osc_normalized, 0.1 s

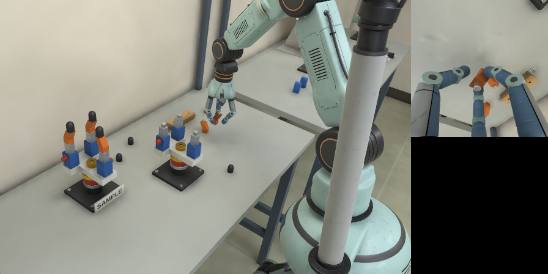R 424 -144 909, 0 0 -100, 100 7 0, 24, tips 0 -26 146, 16 7 149, -15 7 148. Base. Camera -138 848 1609, 43 -70 -57, -81 -58 11

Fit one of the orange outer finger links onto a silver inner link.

[0.011, 0.122, 0.095, 0.004, 0.000, -0.016, 0.87, 0.000, 0.000, 0.000, 0.000, 0.000, 0.000, 0.000, 0.000, 0.000, 0.000, 0.000, 0.000]
